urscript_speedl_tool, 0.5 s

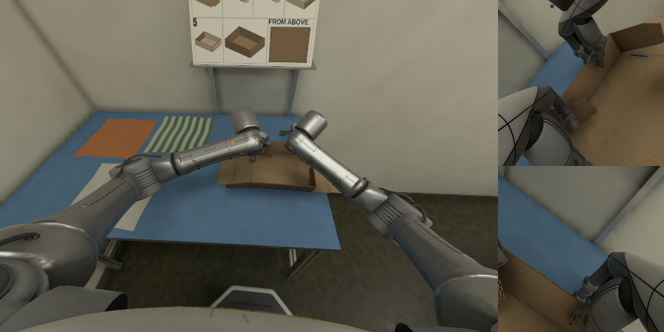R 192 566 590, 0 100 4, 9 -4 100, 0, tips 17 41 134, 26 54 135, 4 55 136, -11 56 131. L 40 567 523, -7 99 -12, -49 -14 -86, 29, tips 15 -19 122, 17 -81 123, 7 -47 81, -11 -43 71. Base. Head 5 50. Camera 1414, 0 77 64, 100 0 0

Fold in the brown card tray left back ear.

speedl(in_tool([0.000, 0.000, 0.000, 0.00, 0.00, 0.00]), a=5) # right
rq_move(255) # right
set_thumb([0.000, 0.000, 0.000]) # right
set_index([0.000, 0.000, 0.000]) # right
set_middle([0.000, 0.002, 0.002]) # right
set_ring([0.000, 0.000, 0.000]) # right
speedl(in_tool([-0.004, 0.008, 0.000, 0.00, 0.00, 0.00]), a=5) # left
rq_move(185) # left
set_thumb([0.000, 0.000, 0.000]) # left
set_index([0.000, -0.001, 0.002]) # left
set_middle([0.000, 0.000, 0.000]) # left
set_ring([0.000, 0.000, 0.000]) # left
set_base([0.000, 0.000, 0.000])
set_head([0.00, 0.00])
